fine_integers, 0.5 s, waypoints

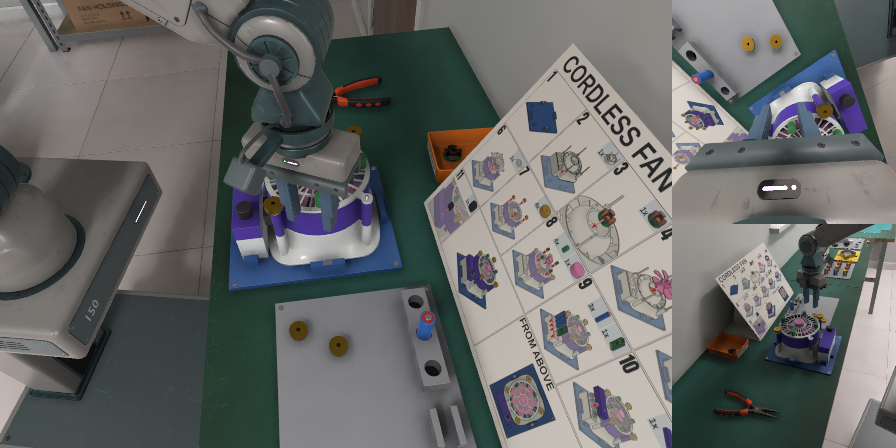R 522 -9 142, 0 0 -100, -96 28 0, 37. Camera 605 -335 542, -10 61 -78, 99 10 -5
52184,-914,14179,-18883,25072,3,3654

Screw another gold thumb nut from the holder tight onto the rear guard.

50473,-9617,4394,-24573,19669,-64,3654
